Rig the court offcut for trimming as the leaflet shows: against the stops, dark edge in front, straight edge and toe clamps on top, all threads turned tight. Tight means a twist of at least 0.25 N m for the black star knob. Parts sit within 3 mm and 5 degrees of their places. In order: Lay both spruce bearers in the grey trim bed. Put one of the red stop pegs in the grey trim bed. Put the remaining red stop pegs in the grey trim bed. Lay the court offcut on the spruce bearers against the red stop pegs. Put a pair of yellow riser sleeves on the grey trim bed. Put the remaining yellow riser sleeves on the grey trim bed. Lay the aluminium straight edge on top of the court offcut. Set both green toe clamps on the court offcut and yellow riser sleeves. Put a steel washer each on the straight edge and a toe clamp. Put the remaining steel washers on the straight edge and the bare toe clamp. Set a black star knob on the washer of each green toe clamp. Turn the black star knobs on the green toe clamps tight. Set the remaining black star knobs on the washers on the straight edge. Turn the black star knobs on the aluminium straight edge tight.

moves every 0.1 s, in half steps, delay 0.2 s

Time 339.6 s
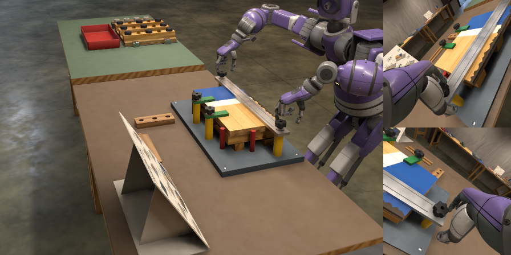C527 R544670727500600500405500468036t515514624i514586625m507543574r490540566e605622802 L591670593499600500598501480036t515486624i516413625m507457574r490460566e686625564

R525500458i502492501 L500502448i499507500
R507502451i502495500 L481502452i498503500
R483502455i502497500 L465502468499500498500
R467502467i502500500 L456502487i498497500
R457502484i501504500e472478478 L455502509i499494500
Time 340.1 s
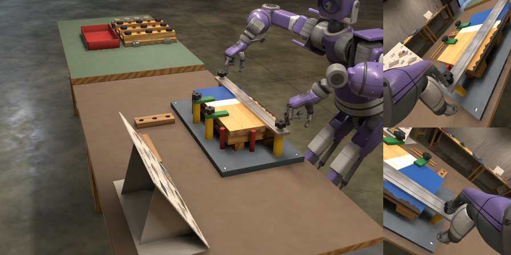C527 R552670721500600500405500469031t515514624i514576626m507543574r490540566e603621800 L595670584499600500598501480030t515486624i516426625m507457574r490460566e691625565

R455502505i501506500e490486490 L461502528i499492501e459494494
R460500526i500508500e506502505 L478502545i500491501e469492495
R472502544i498508500 L497500551i501493501e487494499
R492502552i498506500 L517502549
R512500548 L534500537i502501500
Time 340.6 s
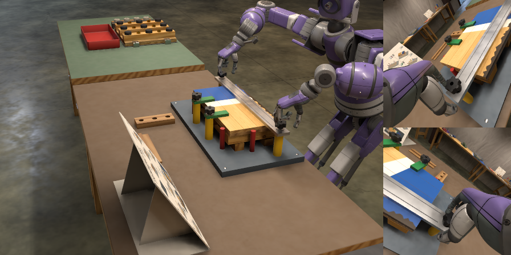C527 R543670718500600500405500468031t514514624i517577625m507543574r490540566e597617796 L585670585500600500598500481032t515486624i513421626m507457574r490460566e682624563

R530500535i498498500 L544500518i502504500
R543500519 L547500497i502507500
R547500497i499493501 L539502475i501509499
R541500478i500492501 L526502457i499510499
R527502459i501492500 L505502448i499508499
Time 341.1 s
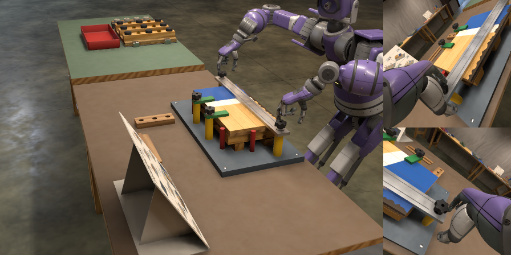C527 R546671728500600500405500468036t514514624i514586625m507543574r490540566e607622802 L593670593500600500598500480036t515486624i516413626m507457574r490460566e688625564

R507502451i502494500 L484502453i498504500
R487502453i502497500 L467502467
R470502465 L457502484i498497500
R459500483i501504500 L456500507i499495500
R455500502i501506500 L463500524i500495501
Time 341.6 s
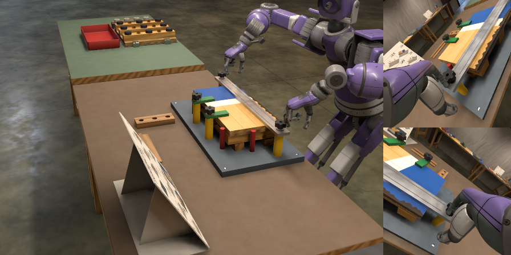C527 R551671719500600500405500469029t514514624i515574625m507543574r490540566e601619799 L593671582500600500598500480029t515486624i515427625m507457574r490460566e690625565

R460502523i500508500 L476500539i500493501
R468502542i498509500 L492502552i501493501
R488502552i498507500 L514502551
R508502550i498502500 L532500541i502499500
R528500536i498499500 L544500518i502502500
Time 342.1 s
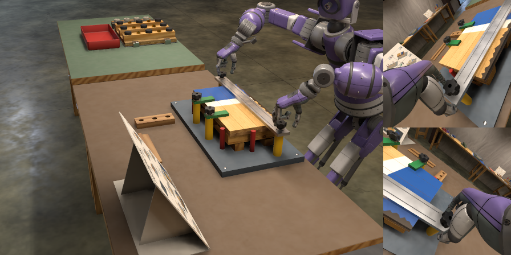C527 R542671720500600500405500468033t514514624i517581625m507543574r490540566e598619797 L585671587500600500598500480033t515486624i513419625m507457574r490460566e681625563

R541500520i498496500 L547500497i502505500
R546500499i499494500 L540500477i501507500
R543500482i501492500 L528502460i499509500
R530500462i502492500 L509502450i499509500
R511500453i502494500 L488502452
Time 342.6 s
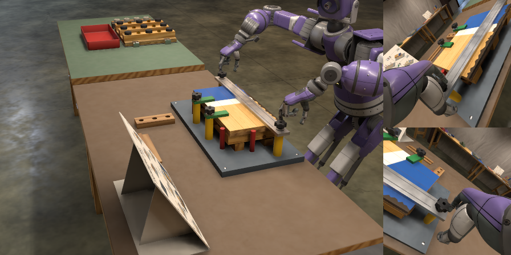C527 R548671728500600500405500469035t515514624i513585625m507543574r490540566e607623803 L594671592500600500598500479035t515486624i517415626m507457574r490460566e690625565

R489502454e453470472 L469502463i498503499e492502499
R472502461i501500500 L456502479i498499500e459500490
R459500480i501503501 L453502503i498496500e451498490
R453502499i501505501 L459500522i498493500e455498492
R456502521i500508501 L473502538i499492500e468496493
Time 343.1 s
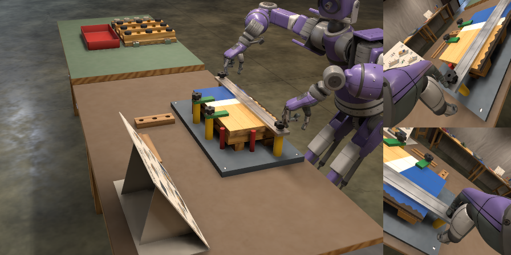C527 R550671718500600500405500469029t514514624i515573625m507543574r490540566e599618797 L591671582500600500598500480028t515486624i516428625m507457574r490460566e688625564

R466504536i499509501 L487502548i500492500
R473504524i498507500 L486502536i501495501
R475508503 L480504517
R484506492i498500499 L482506503i502499501
R494502495i499498500 L492504499i501502500
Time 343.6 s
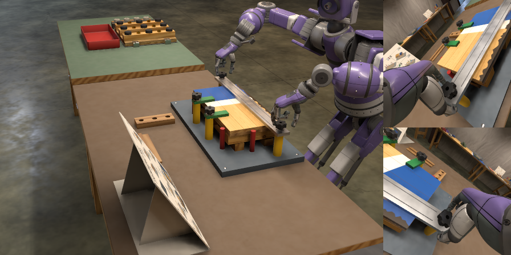C527 R540671721500600500405500468033t514514624i516582626m507543574r490540566e598618796 L584671589500600500598500480033t515486624i513418625m507457574r490460566e680624563

Ri500497500 Li500503500
Rt500503500 Lt500497500i500502500
Rt500509500i500493500 Lt500491500i500506500
Rt500512500i500488500 Lt500488500i500511500
Rt500511500i500487500 Lt500489500i500512500
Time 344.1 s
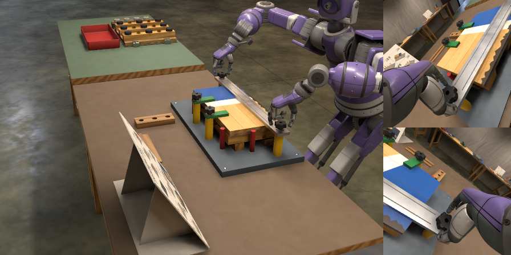C527 R538672720500600500405500468032t514514624i515580626m507543574r490540566e596617795 L582672589500600500598500480032t515486624i515420626m507457574r490460566e677624563

Rt500504500i500494500 Lt500501500i500507500
Rt501507498i501492498m500500499r500500499 Lt500492498i501508498m500500499r500500499
Rt503516496i503483495m500500497r500500497 Lt501481494i503519494m500500497r500500497
Rt503518495i503481494 Lt501483496i502515496
Rt503521494i503481494m500500497r500500497 Lt502481495i503516495m500500497r500500497
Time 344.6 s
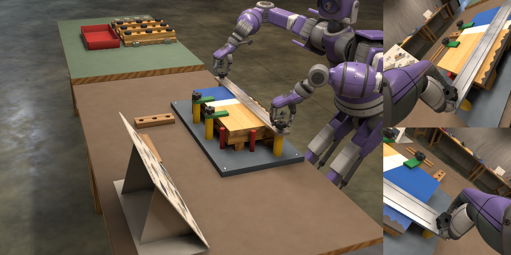C527 R538672720500600500405500468019t514523625i515571626m507543574r490540566e596617795 L582672589500600500598500480022t515479625i515428626m507457574r490460566e677624563

Rt502513497i501489497m500500497r500500497 Lt502481495i503518495m500500497r500500497
Rt502516496i501486496m500500497 Lt502479494i503520494m500500497
Rt502512497i501489497m500500497r500500497 Lt502476492i503523492m500500497r500500497
Rt502514496i501487496m500500497r500501497 Lt502473490i503526490m500500497r500499497
Rt502518495i502484495m500500497 Lt503471489i504527489m500500497
